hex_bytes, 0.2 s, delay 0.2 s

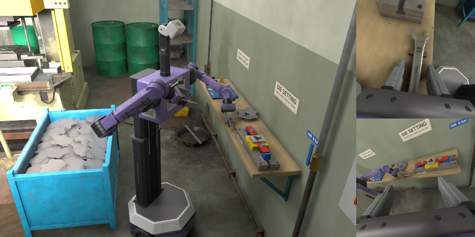R 63 604 1348, 74 44 51, 41 31 -86, 94. L 376 998 1848, 9 71 -70, -99 0 -13, 46. Base. Camera 1018, 1 47 88, 100 -1 0

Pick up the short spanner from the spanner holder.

800800800800800800000800800800800800800FF0800800800
